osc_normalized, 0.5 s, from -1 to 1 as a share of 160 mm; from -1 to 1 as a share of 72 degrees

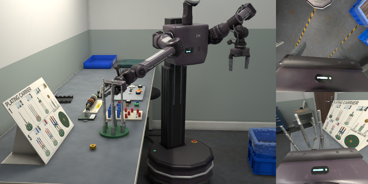R 537 -791 194, 54 -81 -21, -83 -55 0, 10. L 506 76 231, 0 0 -100, 0 100 0, 110. Base. Camera 2021 -1296 659, -87 40 -28, 42 91 -1

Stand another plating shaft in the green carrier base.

[0.001, 0.001, -0.078, 0.000, 0.000, 0.000, 1.00, 0.000, 0.000, 0.000, 0.000, 0.000, 0.000, -1.00, 0.000, 0.000, 0.000]
